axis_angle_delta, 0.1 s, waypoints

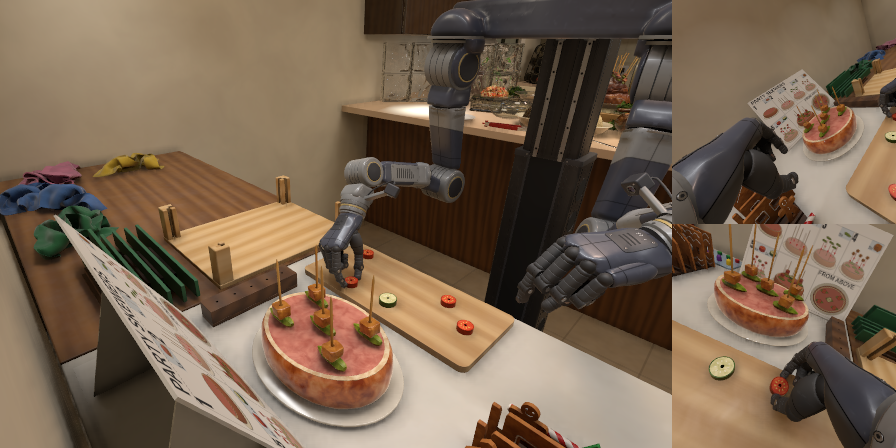R 461 -161 29, 0 31 -95, 100 -1 0, 13, tips 15 27 124, 15 67 125, 6 43 72, -10 40 64, -21 39 58. L 495 210 193, 27 -40 -88, -78 44 -44, 18, tips 15 -23 125, 16 -70 126, 6 -44 74, -10 -40 66, -22 -39 59. Base. Camera 965 328 489, -62 -66 -43, -73 68 1

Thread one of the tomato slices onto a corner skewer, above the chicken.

right position: 0.0 0.0 0.6; rotation: 0.34 -0.20 0.92 0.5; gripper: 0.0; thumb: 0.0 0.5 -0.1; index: 0.0 -0.5 -0.1; middle: 0.0 0.1 -0.3; ring: 0.0 0.0 -0.2; little: 0.0 0.1 -0.3
left position: 0.1 0.0 -0.1; rotation: 0.70 0.42 0.58 0.3; gripper: 1.9; thumb: 0.0 -0.1 0.0; index: 0.0 0.0 0.0; middle: 0.0 0.0 0.0; ring: 0.0 0.0 0.0; little: 0.0 0.0 0.0
base: 0.0 0.0 0.0
